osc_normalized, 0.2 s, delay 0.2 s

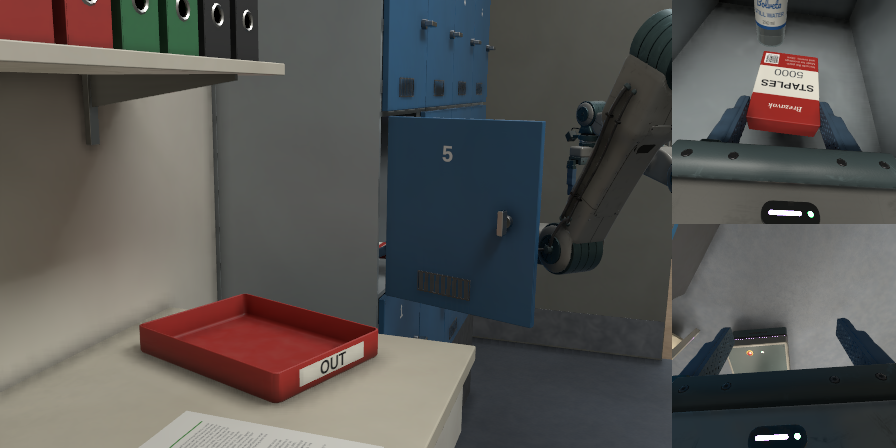R 724 -240 986, 0 0 -100, 0 -100 0, 110. L 754 383 870, 58 67 -46, 75 -66 0, 71. Camera -742 1209 1256, 89 -41 -19, -42 -91 0

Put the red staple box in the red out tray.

[0.000, 0.000, 0.000, 0.000, 0.000, 0.000, -1.00, -0.038, -0.013, 0.001, 0.001, -0.010, -0.001, -0.11]
